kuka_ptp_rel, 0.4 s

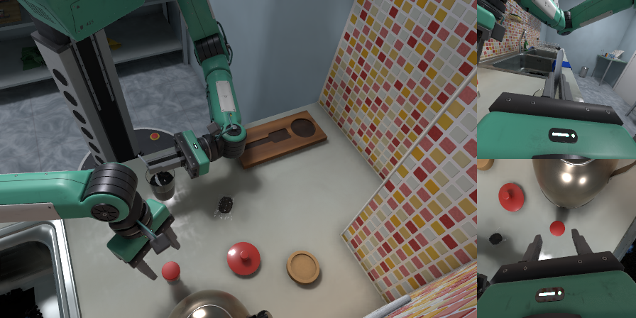R joints 38 58 -46 107 -126 78 -144, 597 -372 104, 34 2 -94, 3 -100 -1, 62. L joints 29 -2 -48 72 -66 71 -88, 440 -227 123, -47 -88 8, -88 47 1, 10. Torso joints 737. Base. Camera 810 -491 755, -28 51 -81, 83 56 7

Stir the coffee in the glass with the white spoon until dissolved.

R: PTP_REL {A1 0.03, A2 0.00, A3 -0.01, A4 0.15, A5 -0.06, A6 0.10, A7 0.13}
L: PTP_REL {A1 1.25, A2 0.42, A3 0.80, A4 -1.60, A5 1.10, A6 1.45, A7 -0.61}
L: GRIP(7.2)
